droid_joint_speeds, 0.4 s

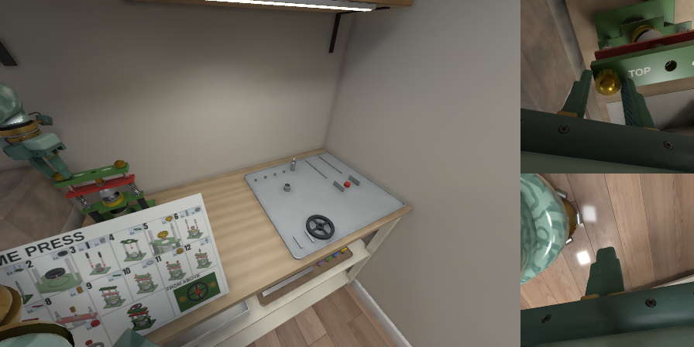R joints -6 12 -26 39 -3 -17 -3, 151 -289 466, 19 -5 -98, 66 -73 17, 0. L joints 61 87 -39 55 125 -129 -147, 317 732 1100, 0 0 -100, 35 -94 0, 36. Torso joints 372. Base. Head 20 38. Camera 135 30 1421, 74 27 -61, 34 -94 0

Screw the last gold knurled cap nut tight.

[0.00, 0.00, 0.00, 0.00, 0.00, 0.00, 0.00, 1.00, 0.03, 0.00, -0.04, 0.01, -0.01, 0.00, 2.24, 0.67, 0.000, 0.000, 0.000, 0.000, 0.00, 0.00]
